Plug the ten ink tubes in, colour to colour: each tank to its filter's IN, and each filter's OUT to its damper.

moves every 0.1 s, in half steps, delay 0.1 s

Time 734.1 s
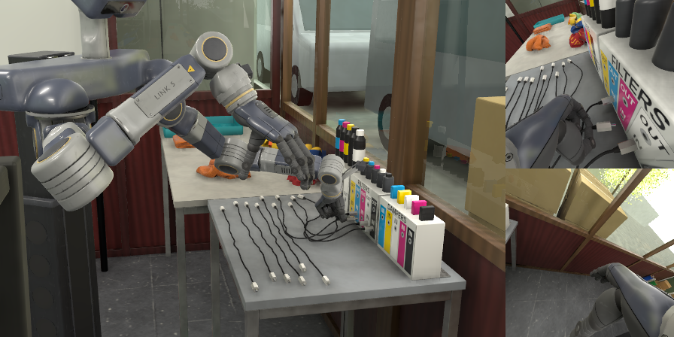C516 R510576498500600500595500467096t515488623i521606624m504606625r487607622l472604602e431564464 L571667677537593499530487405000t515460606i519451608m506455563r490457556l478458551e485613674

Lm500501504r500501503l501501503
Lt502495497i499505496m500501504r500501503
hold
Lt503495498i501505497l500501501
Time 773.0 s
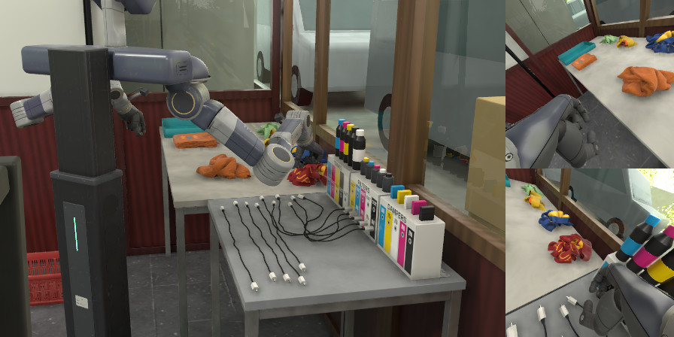C516 R547645746481596521571499570008t517529606i518560607m506543574r490541566l479539560e516612643 L397626798526597498493500400007t518469606i518437608m507456574r490460566l479460559e307595751

R534590488507512507500t500501500i500500499m500501500r500499500l500501500e473532503
R523578491507512507500t500499501i499505501m500501501e477528505
R515558494505510507500i499507503l500500501
R506532497504506502500r500500501
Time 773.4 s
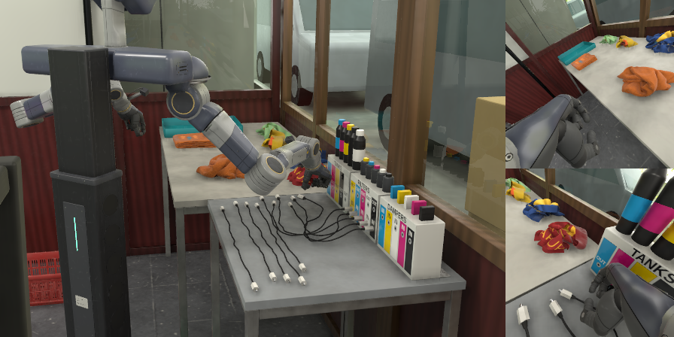C516 R554664745477593527577500564005t518532606i518561606m506544574r490540566l479540559e510618643 L397626798526597498493500400007t518469606i518437608m507456574r490460566l479460559e307595751

R500514498502502500500
hold
hold
hold
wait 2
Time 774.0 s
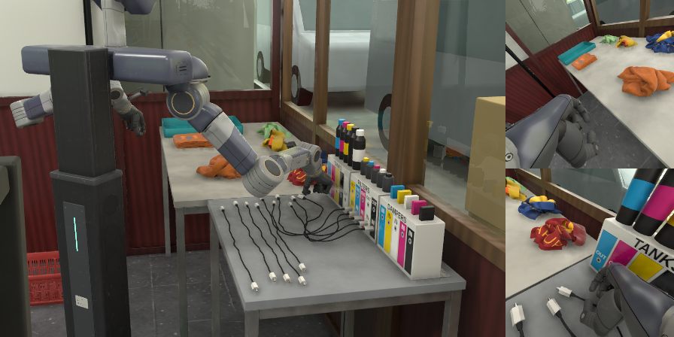C516 R554667744477593529578500563007t518531606i518562608m506544574r490540566l478540559e508620644 L397626798526597498493500400007t518469606i518437608m507456574r490460566l479460559e307595751

R498496498
hold
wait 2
R488504513
R478508527502498500500
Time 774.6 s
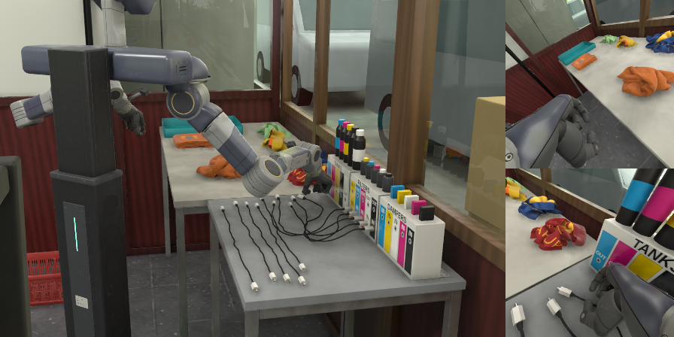C516 R554667744477593529578500563007t518531606i518562608m506544574r490540566l478540559e508620644 L397626798526597498493500400007t518469606i518437608m507456574r490460566l479460559e307595751

R478516529
R483524522500498500500
R488528513
R493526505t500504500i500496500
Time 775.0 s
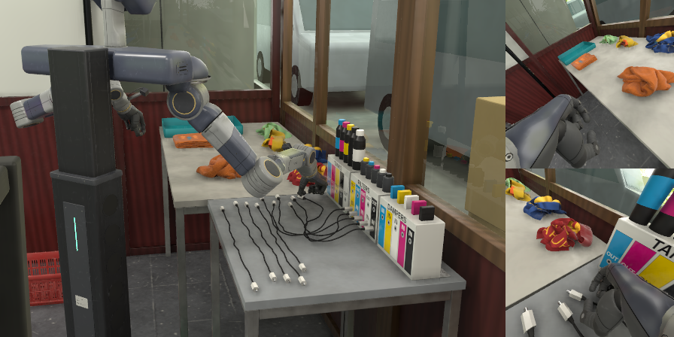C516 R550670750476593529577500564007t518531606i518562608m506544574r490540566l478540559e508622647 L397626798526597498493500400007t518469606i518437608m507456574r490460566l479460559e307595751

R498522500t500505500i500495500
R498516500
R498508500i501495500
Ri501495500
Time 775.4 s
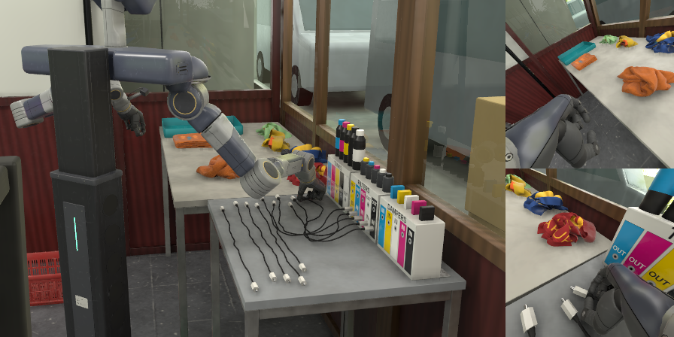C516 R549676751476593529577500564000t518536606i518558608m506544574r490540566l478540559e507623649 L397626798526597498493500400007t518469606i518437608m507456574r490460566l479460559e307595751

Rt500501500i501495500
Rt500501498i500496497r500500499
Rt502513492i503487491m500500498r500500498l501500498
Rt503522485i505479484m500500497r500500497
